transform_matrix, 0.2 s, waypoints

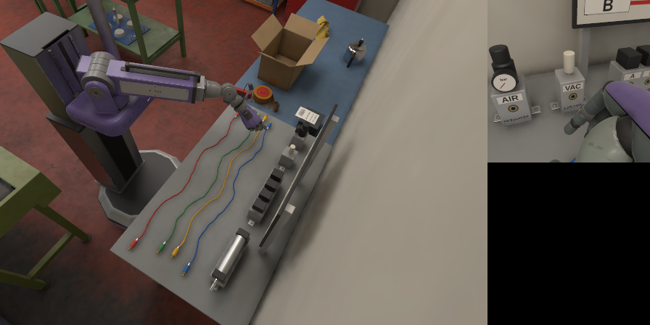R 657 255 120, 38 48 -79, 77 -64 -2, 16, tips 15 23 122, 15 72 123, 7 36 87, -9 31 78, -18 32 70. Base. Camera 811 -568 1126, -13 50 -86, 91 40 10
matrix: 0.517 0.767 0.379 0.657 0.602 -0.641 0.477 0.255 0.609 -0.019 -0.793 0.120; gripper: 0.016; thumb: 0.015 0.023 0.122; index: 0.015 0.072 0.123; middle: 0.007 0.036 0.087; ring: -0.009 0.031 0.078; little: -0.018 0.032 0.070
base: 0.000 0.000 0.000

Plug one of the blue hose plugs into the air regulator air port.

matrix: 0.403 0.871 0.280 0.655 0.683 -0.490 0.542 0.268 0.610 -0.027 -0.792 0.104; thumb: 0.016 0.023 0.122; little: -0.018 0.032 0.071
